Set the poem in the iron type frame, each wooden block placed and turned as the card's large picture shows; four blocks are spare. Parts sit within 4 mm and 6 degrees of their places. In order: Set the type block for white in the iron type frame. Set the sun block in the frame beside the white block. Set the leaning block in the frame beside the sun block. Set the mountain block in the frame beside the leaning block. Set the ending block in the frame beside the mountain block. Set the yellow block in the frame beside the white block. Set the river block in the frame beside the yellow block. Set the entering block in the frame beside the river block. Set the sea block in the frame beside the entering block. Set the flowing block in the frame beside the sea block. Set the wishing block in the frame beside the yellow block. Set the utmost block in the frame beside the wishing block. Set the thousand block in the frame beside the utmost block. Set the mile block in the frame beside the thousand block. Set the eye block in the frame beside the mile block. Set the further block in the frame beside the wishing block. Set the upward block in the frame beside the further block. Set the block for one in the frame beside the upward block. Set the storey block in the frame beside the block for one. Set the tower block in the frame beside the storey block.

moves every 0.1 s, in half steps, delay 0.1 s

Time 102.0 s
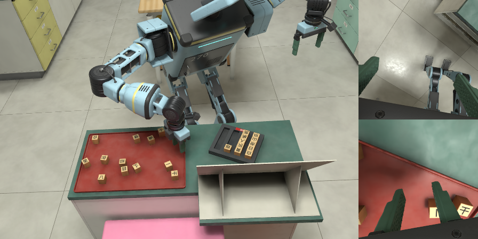C545 R476745457500600500555499417040e408682494 L619694541501600499408500461110e638635615

R366502494501538503500
R367500493499538502500
R369500493500538500500
R371500494500538500500
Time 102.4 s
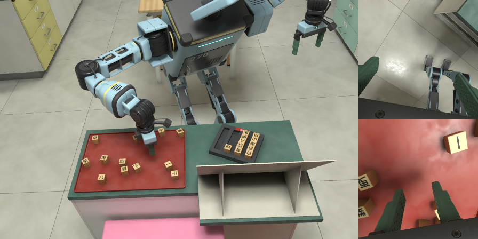C545 R447745455500600500529500404040e391685509 L619694541501600499408500461110e638635615

R369504493499538502500
R367508493501538503500
R378510493502534501500
R394512496500530500500
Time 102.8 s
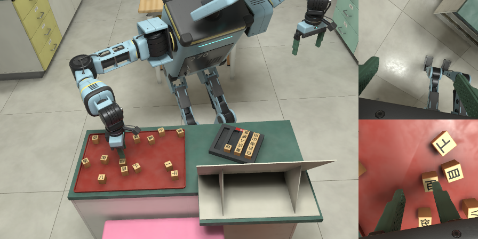C545 R419745454500600500501500400040e383687523 L619694541501600499408500461110e638635615

R422514498499524502500
R452514498499514502500
R477510498499506502500
hold
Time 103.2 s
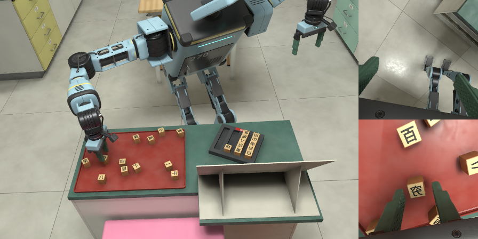C545 R401748453500600500483500401040e380688528 L619694541501600499408500461110e638635615

hold
R502512505
R503524512
R502530510
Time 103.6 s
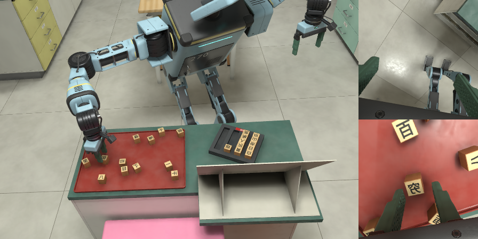C545 R400750454500600500482500402040e380688528 L619694541501600499408500461110e638635615

R500530504
R500522500
R501512498500500500460
hold
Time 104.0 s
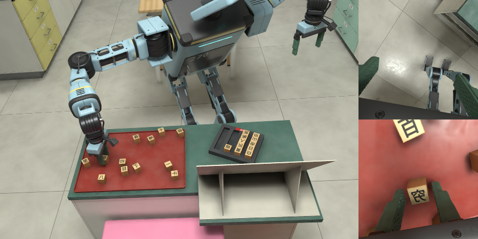C545 R400756455500600500482500402040e380688529 L619694541501600499408500461110e638635615

R500500500
hold
R500496500
R500480500
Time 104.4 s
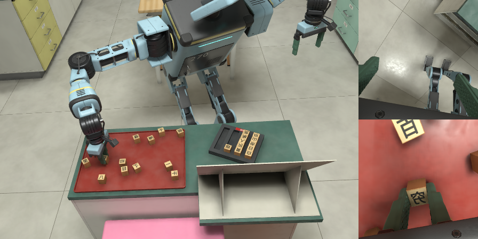C545 R400756455500600500482500402025e380688528 L619694541501600499408500461110e638635615

R500462500
R500450500e498506505 Le501500498
R502450501
R515456500500506500500
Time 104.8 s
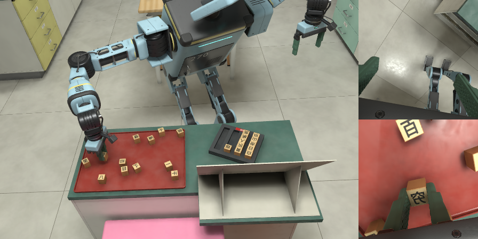C545 R400749455500600500482500402025e379688529 L619694541501600499408500461110e638635615

R531470503500512500500
R562480504500524500500
R592488506500536500500
R617494509500546500500
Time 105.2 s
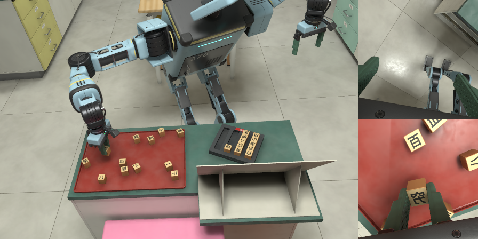C545 R407742456500600500473500404025e380688528 L619694541501600499408500461110e638635615

R628498512500552500500
R635500513500554500500
R637500512500556500500
R637500512500556500500e551484426
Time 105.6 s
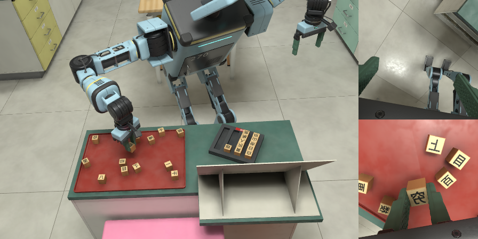C545 R434741458499600500440499420025e385686518 L619694541501600499408500461110e638635615

R634500510500554500500e561482424
R634500510498554499500e569480426
R635500513498556499500e579482426
R637498512498556499500e592484427
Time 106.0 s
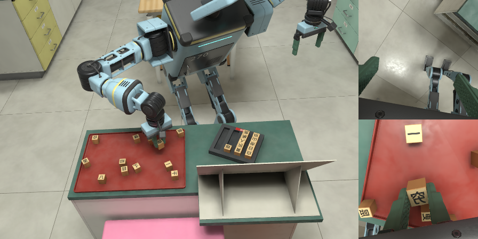C545 R464741461499600500413499450025e398682501 L619694541501600499408500461110e638635615

R633500512500556500500e599486433
R634500510500556500500
R636500511500556500500
R636500511498554499500
